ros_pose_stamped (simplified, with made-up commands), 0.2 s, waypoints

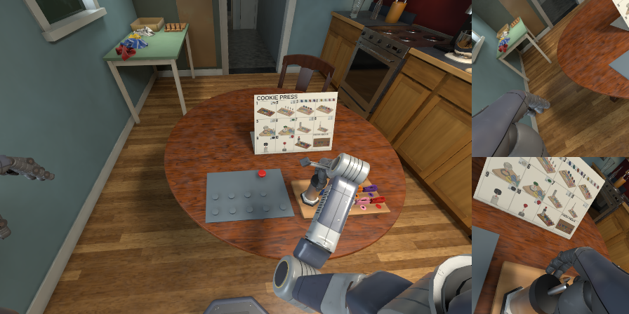R 503 -349 900, 1 -1 -100, 92 -39 2, 61, tips 15 9 125, 24 84 125, 6 84 126, -10 40 66, -21 39 60. L 322 370 1163, 0 0 -100, -100 0 0, 96, tips 15 12 123, 21 -106 124, 4 -106 125, -13 -107 122, -28 -104 102. Base. Camera 112 -5 1473, 68 -6 -73, -8 -100 0
right_pose: {position: {x: 0.5033, y: -0.3493, z: 0.9001}, orientation: {x: 0.833, y: 0.553, z: 0.001, w: 0.009}}
right_gripper: {position: 0.0605}
right_thumb: {thumb_x: 0.0150, thumb_y: 0.0088, thumb_z: 0.1246}
right_index: {index_x: 0.0237, index_y: 0.0843, index_z: 0.1253}
right_middle: {middle_x: 0.0063, middle_y: 0.0843, middle_z: 0.1255}
right_ring: {ring_x: -0.0097, ring_y: 0.0399, ring_z: 0.0662}
right_little: {little_x: -0.0215, little_y: 0.0393, little_z: 0.0597}
left_pose: {position: {x: 0.3218, y: 0.3696, z: 1.1627}, orientation: {x: 0.707, y: -0.707, z: 0.001, w: 0.001}}
left_gripper: {position: 0.0960}
left_thumb: {thumb_x: 0.0151, thumb_y: 0.0120, thumb_z: 0.1231}
left_index: {index_x: 0.0211, index_y: -0.1057, index_z: 0.1242}
left_middle: {middle_x: 0.0040, middle_y: -0.1062, middle_z: 0.1253}
left_ring: {ring_x: -0.0125, ring_y: -0.1069, ring_z: 0.1215}
left_little: {little_x: -0.0281, little_y: -0.1044, little_z: 0.1022}
base: {forward: 0.0000, left: 0.0000, turn_left: 0.000}

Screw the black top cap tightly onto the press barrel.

right_pose: {position: {x: 0.5032, y: -0.3493, z: 0.8987}, orientation: {x: 0.678, y: 0.735, z: 0.005, w: 0.005}}
right_gripper: {position: 0.0603}
right_thumb: {thumb_x: 0.0150, thumb_y: 0.0090, thumb_z: 0.1246}
right_index: {index_x: 0.0237, index_y: 0.0837, index_z: 0.1253}
right_middle: {middle_x: 0.0066, middle_y: 0.0848, middle_z: 0.1255}
right_little: {little_x: -0.0213, little_y: 0.0393, little_z: 0.0598}
left_pose: {position: {x: 0.3221, y: 0.3694, z: 1.1627}, orientation: {x: 0.707, y: -0.707, z: 0.001, w: 0.000}}
